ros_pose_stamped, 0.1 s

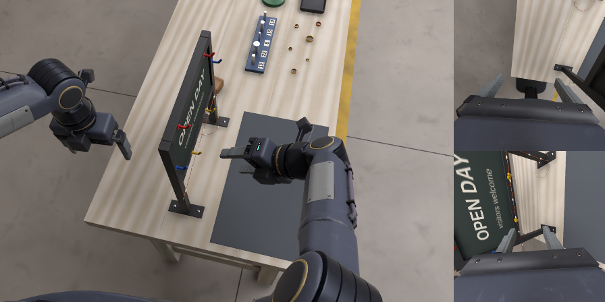R 465 -219 195, 20 76 -62, -7 -62 -78, 57. L 440 71 219, 0 0 -100, 0 -100 0, 110. Camera 104 -269 924, 46 9 -88, 14 -99 -2
right_pose: {position: {x: 0.4647, y: -0.2191, z: 0.1949}, orientation: {x: -0.896, y: 0.076, z: -0.077, w: 0.432}}
right_gripper: {position: 0.0570}
left_pose: {position: {x: 0.4401, y: 0.0707, z: 0.2194}, orientation: {x: -1.000, y: 0.000, z: 0.001, w: 0.000}}
left_gripper: {position: 0.1100}

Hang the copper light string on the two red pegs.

right_pose: {position: {x: 0.4818, y: -0.2202, z: 0.1914}, orientation: {x: -0.856, y: 0.088, z: -0.088, w: 0.502}}
right_gripper: {position: 0.0510}
left_pose: {position: {x: 0.4401, y: 0.0705, z: 0.2194}, orientation: {x: -1.000, y: 0.000, z: 0.000, w: 0.000}}
